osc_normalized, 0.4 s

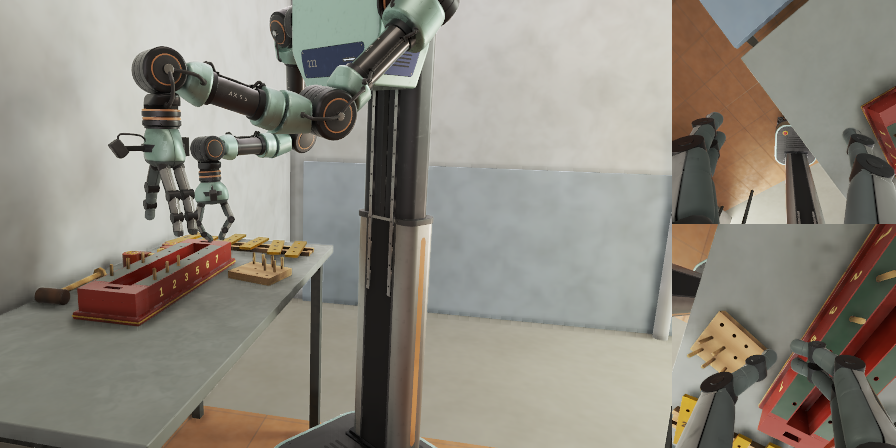R 289 -293 904, -3 8 -100, 94 -34 -5, 14, tips 0 -16 146, 12 15 147, -12 15 147. L 600 154 1056, 0 0 -100, 0 -100 0, 126, tips 0 75 145, 12 -74 147, -12 -74 147. Base. Camera 923 969 1222, -63 -75 -20, -77 64 2

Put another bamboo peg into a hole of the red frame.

[-0.557, 0.053, -0.019, -0.057, -0.127, -0.006, 0.77, 0.000, 0.000, 0.000, 0.000, 0.000, 0.000, 0.000, 0.000, 0.000, 0.000, 0.000, 0.000, 0.000, 0.000, 0.000, -1.00, 0.000, 0.000, 0.000, 0.000, 0.000, 0.000, 0.000, 0.000, 0.000, 0.000, 0.000, 0.000]
